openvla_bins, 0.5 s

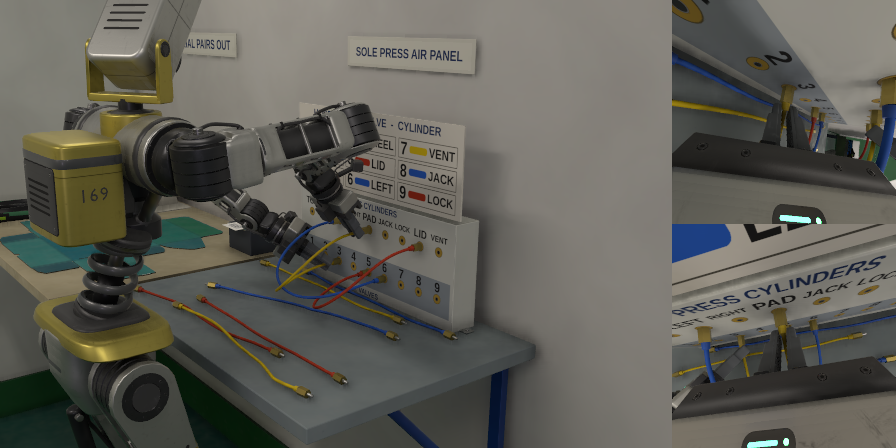R 45 17 1739, 47 69 55, 60 20 -77, 9. L -24 93 1852, 84 55 2, 40 -59 -70, 9. Base. Camera 617, 1 -97 -25

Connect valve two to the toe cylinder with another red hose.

128 128 128 128 128 128 70 128 128 128 128 128 128 70 128 128 128
